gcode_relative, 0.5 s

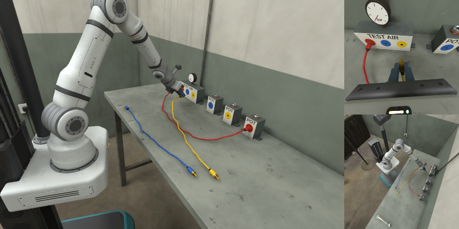R 582 357 70, 64 27 -72, 43 -90 5, 14. Base. Camera 242 -630 494, 25 85 -47, 97 -26 5

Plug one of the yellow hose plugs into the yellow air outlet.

G91 G1 X29.0 Y15.8 Z-12.4 A3.2 B-2.1 C-6.9 S0.3
